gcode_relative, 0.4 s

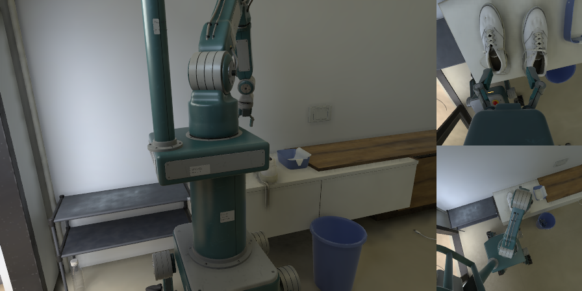R 429 -258 751, 34 -7 -94, -22 -98 -1, 57. Base. Camera -796 236 1052, 92 -28 -29, -30 -95 -3

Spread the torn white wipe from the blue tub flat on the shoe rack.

G91 G1 X-11.2 Y-86.1 Z-34.6 A1.5 B-4.0 C-0.7 S53.6
